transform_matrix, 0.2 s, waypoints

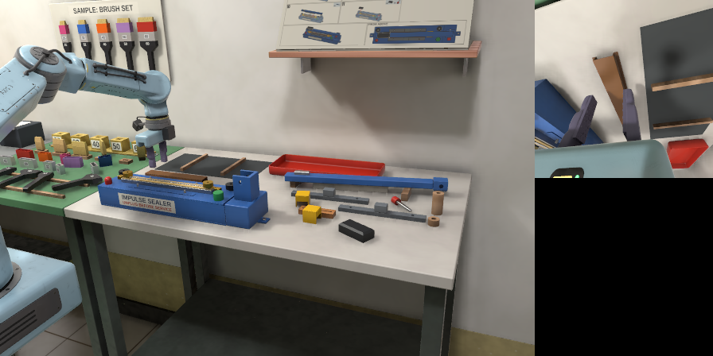R 727 130 53, 0 0 -100, 100 0 0, 40. Base. Camera -286 -693 454, 84 41 -35, 42 -90 -5
matrix: 0.001 1.000 0.000 0.727 1.000 -0.001 0.002 0.130 0.002 0.000 -1.000 0.053; gripper: 0.040
base: 0.000 0.000 0.000

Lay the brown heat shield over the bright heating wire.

matrix: -0.003 1.000 -0.001 0.727 1.000 0.003 0.002 0.130 0.002 -0.001 -1.000 0.031; gripper: 0.041
